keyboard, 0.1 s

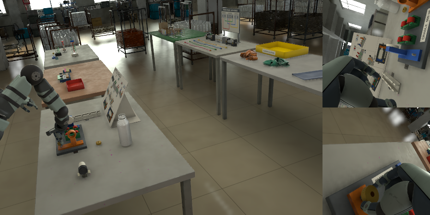R -636 741 1346, 0 100 0, -66 0 75, 14, tips 12 20 104, 12 57 105, 5 38 53, -9 36 47. L -861 621 1580, 28 88 38, -96 28 6, 30, tips 13 -10 105, 13 -68 105, 5 -36 62, -8 -34 55. Base. Camera 794, -4 40 92, 100 10 0

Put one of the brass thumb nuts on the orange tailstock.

R> f2 x14 thumb 0 -1 1
